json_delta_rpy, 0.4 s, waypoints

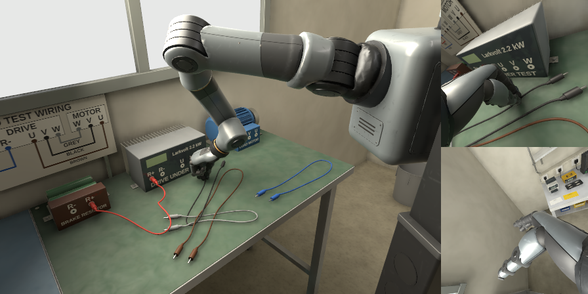R 449 -308 566, 76 52 -39, 42 -85 -32, 96, tips 17 -13 122, 29 106 123, 6 107 125, -18 107 121. L 386 473 18, 16 0 -99, -34 -94 -5, 0, tips 16 -38 125, 24 -50 125, 6 -47 124, -13 -40 66. Base. Camera -474 517 566, 88 -11 -46, -14 -99 -3

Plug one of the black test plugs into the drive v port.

{"right": {"position": {"x": 1.9, "y": 2.4, "z": 0.0}, "rotation": {"roll": -0.1, "pitch": 0.1, "yaw": 0.0}}, "left": {"position": {"x": -0.9, "y": 1.3, "z": -8.0}, "thumb": {"thumb_x": 3.3, "thumb_y": -28.5, "thumb_z": -12.5}, "index": {"index_x": -1.0, "index_y": 12.7, "index_z": -4.9}, "middle": {"middle_x": 0.0, "middle_y": 10.2, "middle_z": -6.3}, "ring": {"ring_x": 0.0, "ring_y": 0.0, "ring_z": -3.8}}}
